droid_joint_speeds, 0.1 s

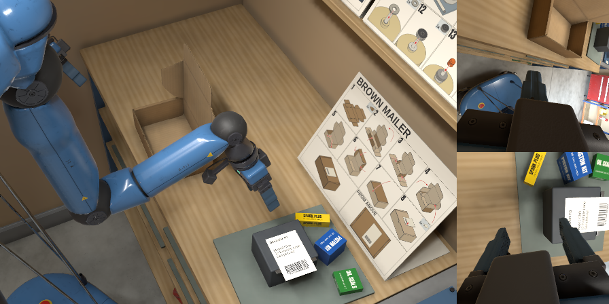R joints 30 1 111 -10 -94 -10, 426 -458 150, 18 -31 -93, -39 -89 22, 77. L joints 19 -2 103 48 -102 -27, 446 167 149, 17 -71 -68, -38 -68 62, 0. Torso joints 831. Base. Camera -300 -894 1255, 53 39 -75, 60 -80 1

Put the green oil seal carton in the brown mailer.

[0.62, 0.45, -0.54, 0.44, 0.05, -0.25, 0.18, 0.00, 0.00, 0.00, 0.00, 0.00, 0.00, 0.99, 0.000, 0.000, 0.000, 0.00]
